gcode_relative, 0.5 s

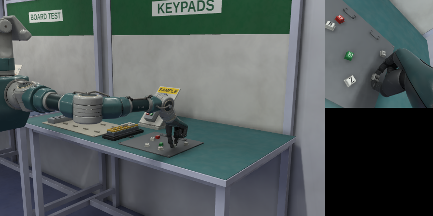R 489 -552 855, 0 0 -100, 100 6 0, 5, tips 15 32 124, 16 59 125, 6 44 67, -10 41 59, -22 40 53. Base. Camera -648 -1428 1300, 76 63 -20, 64 -77 0

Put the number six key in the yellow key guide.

G91 G1 X11.5 Y77.0 Z51.5 A-0.4 B5.6 C-23.9 S0.0
M100 (middle) 0.1 1.1 -2.8
M100 (ring) 0.1 1.0 -1.2
M100 (little) -0.1 0.3 -1.0
